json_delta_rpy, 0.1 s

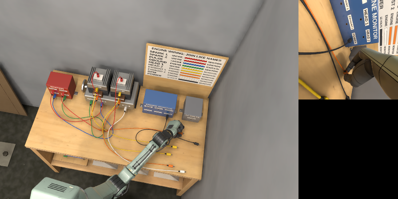R 708 -343 29, 13 -61 -79, 99 17 3, 0, tips 18 43 147, 22 69 148, 8 54 76, -14 51 68. Base. Camera 36 -247 1746, 43 8 -90, 30 -95 6

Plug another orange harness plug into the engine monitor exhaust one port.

{"arm": {"position": {"x": -0.5, "y": 3.7, "z": 19.3}, "rotation": {"roll": 0.3, "pitch": -0.1, "yaw": 5.3}, "thumb": {"thumb_x": -0.9, "thumb_y": -7.0, "thumb_z": 4.0}, "index": {"index_x": -1.5, "index_y": 7.1, "index_z": 4.1}, "middle": {"middle_x": 0.0, "middle_y": 0.7, "middle_z": -1.2}, "ring": {"ring_x": 0.0, "ring_y": 0.8, "ring_z": -1.4}}}
